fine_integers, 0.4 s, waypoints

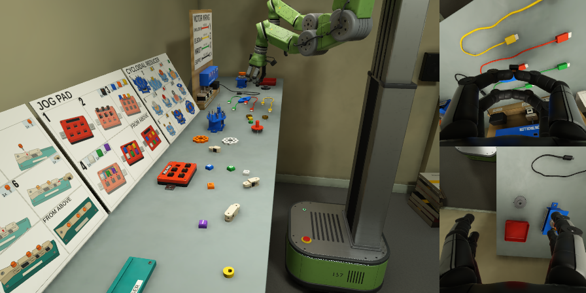R 376 -513 206, 0 0 -100, 99 12 0, 126, tips 18 -74 147, 18 74 147, -18 74 147, -18 -74 147. L 445 -176 104, 16 -8 -98, 40 92 0, 0, tips 18 9 131, 18 -7 131, -18 -6 129, -18 5 130. Base. Camera 299 1408 445, 18 -90 -40, -98 -20 -1
37590,-51319,20571,-20831,-23476,-11,12610,1842,-7384,14667,1842,7368,14672,-1842,7368,14672,-1842,-7366,14673,44523,-17644,10377,6080,29021,-608,25,1802,923,13086,1842,-702,13075,-1842,-623,12937,-1842,457,12978,0,0,0

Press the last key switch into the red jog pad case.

37597,-51290,20589,-20735,-23592,-95,12610,1842,-7381,14668,1842,7363,14674,-1842,7363,14674,-1842,-7362,14674,46287,-11172,19377,6425,29034,-532,0,1813,28,12472,1842,584,12263,-1842,404,12337,-1842,-628,12273,-4,-55,0
